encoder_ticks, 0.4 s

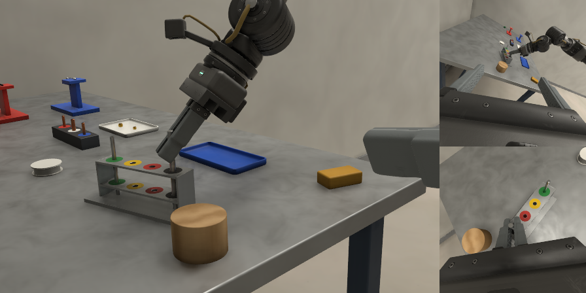R joints 91 14 -92 77 -59 -28 -48, 728 -65 90, 63 16 -76, 24 -97 -1, 7. L joints 31 58 -3 111 -57 20 -95, 543 301 221, 48 -86 -20, -81 -52 27, 110. Torso joints 679. Camera 674 528 271, -2 -96 -29, -100 4 -4
3083,2212,1004,2926,1374,1730,1497,7,2399,2704,2010,3306,1398,2278,968,110,679

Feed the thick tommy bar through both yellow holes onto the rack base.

3093,2209,1008,2925,1361,1735,1502,0,2398,2705,2011,3306,1399,2278,968,110,679
